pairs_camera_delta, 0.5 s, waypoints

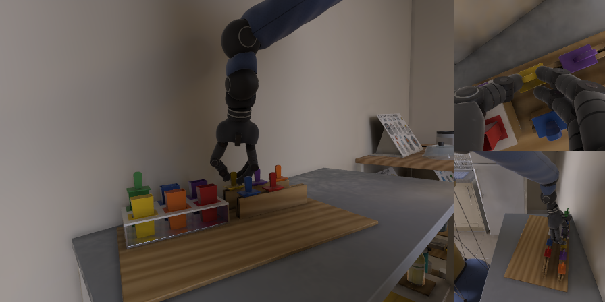R 20 70 707, -6 87 50, 100 6 2, 15, tips 0 -20 177, 15 18 179, -15 18 178. Camera 256, -5 -99 -11

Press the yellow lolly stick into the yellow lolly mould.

position x=-1 y=-4 z=+0 rotation rx=+0.2 ry=+0.2 rz=+0.0 grip=-4 thumb thumb_x=+0 thumb_y=+0 thumb_z=-1 index index_x=+0 index_y=+0 index_z=+0 middle middle_x=+0 middle_y=-9 middle_z=+0
